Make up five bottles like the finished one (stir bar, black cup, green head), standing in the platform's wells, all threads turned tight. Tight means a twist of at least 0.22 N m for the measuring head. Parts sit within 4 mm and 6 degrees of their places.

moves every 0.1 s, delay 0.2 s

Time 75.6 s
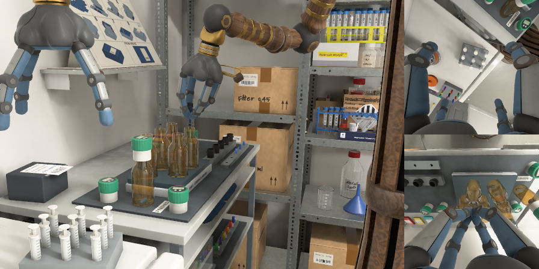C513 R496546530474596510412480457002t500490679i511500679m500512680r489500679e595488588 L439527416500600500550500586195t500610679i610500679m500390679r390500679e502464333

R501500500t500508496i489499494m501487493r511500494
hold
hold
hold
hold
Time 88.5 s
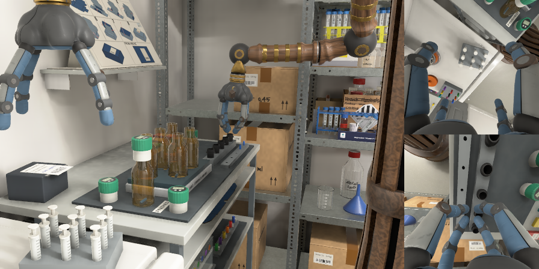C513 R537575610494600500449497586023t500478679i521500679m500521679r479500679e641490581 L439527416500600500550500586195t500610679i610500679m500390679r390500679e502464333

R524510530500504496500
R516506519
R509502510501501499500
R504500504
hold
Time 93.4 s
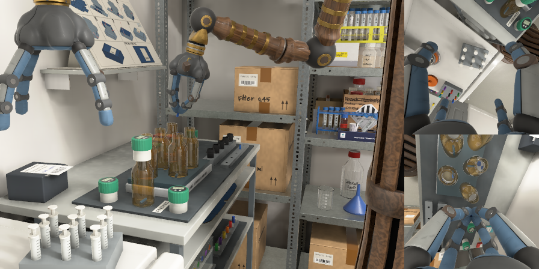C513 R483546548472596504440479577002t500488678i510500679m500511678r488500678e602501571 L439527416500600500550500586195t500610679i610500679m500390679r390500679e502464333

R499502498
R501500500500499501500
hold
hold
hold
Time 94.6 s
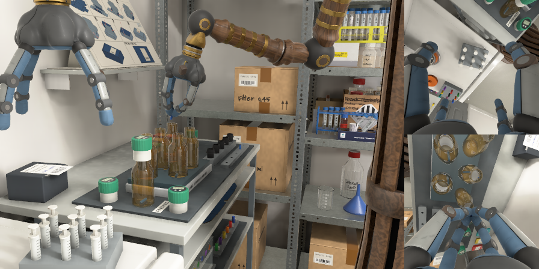C513 R481547546469595504439477576002t500488678i510500679m500511678r488500678e602501570 L439527416500600500550500586195t500610679i610500679m500390679r390500679e502464333

R502506501t500505498i491500495m500492496r508500496
R502513501t500501500i499500500m500499500r501500500
R502511501t500499500i501500500m500501500r499500500
R502506500t500499499i501500499m500501499r499500499
Rt500498499i502500499m500502499r498500499
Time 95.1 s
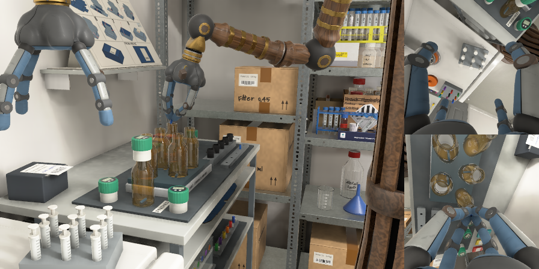C513 R481551546469595504439477576004t500487679i511500680m500512679r487499679e602502569 L439527416500600500550500586195t500610679i610500679m500390679r390500679e502464333

R502500501t500497499i502500499m500502499r498500499
Rt500495500i507500500m500506500r495500500
Rt500497500i506500500r497500500
Rt500498501m500504501
Rt500498501i503500501m500503501r498500501
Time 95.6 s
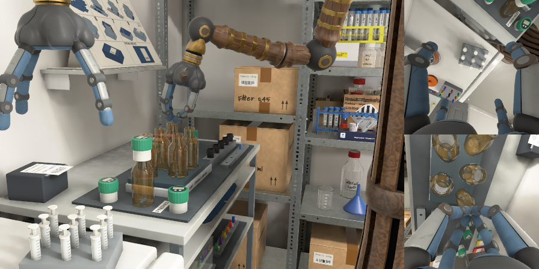C513 R481552546469595504439477576015t500482678i517500679m500517678r483499678e603502569 L439527416500600500550500586195t500610679i610500679m500390679r390500679e502464333

R503496502t500497500i503500500m500503500r496501500
R506492505t500497500
R513495513499501498500r498500500
R522503522499502497500e515495509
R531509532499503496500e524494512
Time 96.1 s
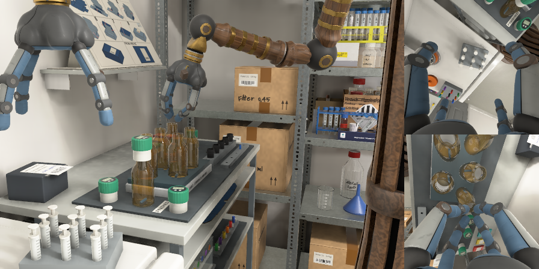C513 R483550548470595504439477576022t500479679i521500679m500520679r479500678e604502569 L439527416500600500550500586195t500610679i610500679m500390679r390500679e502464333

R538513538498503495500e529493512
R540517541498503493500e528492512
R540519540498504492500e525491511
R539521539498504492500
R539522540498504493500
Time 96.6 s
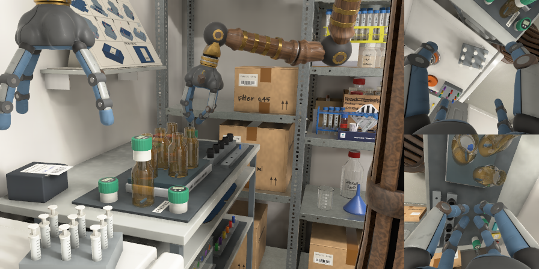C513 R501557567479598503442485580023t500478679i521500679m500521679r479500679e618498575 L439527416500600500550500586195t500610679i610500679m500390679r390500679e502464333

R539522539498504493500
R540521539499504493500
R540520539499503494500
R540520539499503494500
R539519538499503495500e516490509
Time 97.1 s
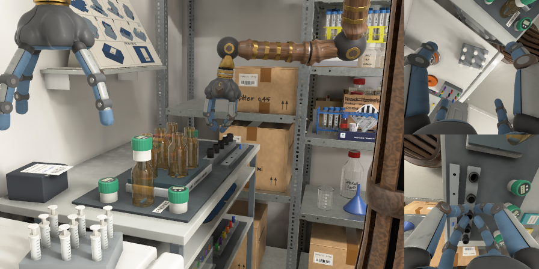C513 R522569588491600501447494584023t500478679i521500679m500521679r479500679e631494579 L439527416500600500550500586195t500610679i610500679m500390679r390500679e502464333

R537518536500502495500
R530515530
R521510520500501498500
R513505510
R505501504
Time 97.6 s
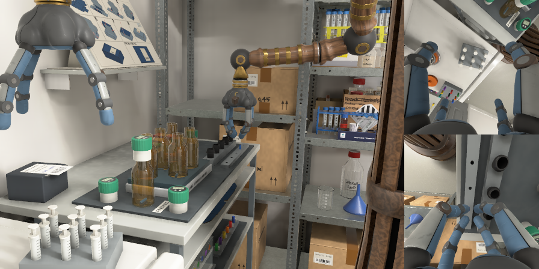C513 R541579607499600500449499586023t500478679i521500679m500521679r479500679e641489582 L439527416500600500550500586195t500610679i610500679m500390679r390500679e502464333

hold
R501499500
hold
hold
hold
hold
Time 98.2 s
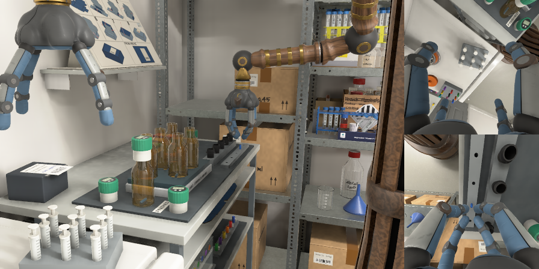C513 R543580609500600500450500587023t500478679i521500679m500521679r479500679e642488583 L439527416500600500550500586195t500610679i610500679m500390679r390500679e502464333

R500500499
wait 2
R501510499
R501520499t500502500i498500500m500498500r502500500
R501523499t500505500i495500500m500496500r504500500
R501519500m500496500r505500500
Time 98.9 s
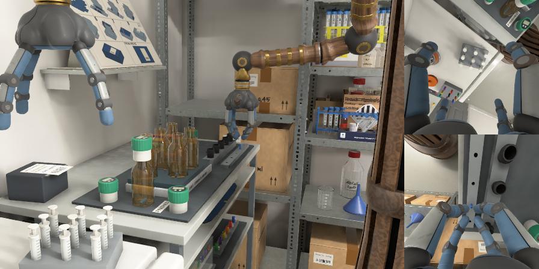C513 R543581609500600500450500587023t500478679i521500679m500521679r479500679e642489582 L439527416500600500550500586195t500610679i610500679m500390679r390500679e502464333

R501511499t500505500i495500500m500495500r505500500
R501503499t500505500i495500500m500495500r505500500
Rt500505500i495500500m500495500r505500500
Rt500505500i494500500m500495500r505500500
Rt500505500i494500500m500495500r505500500
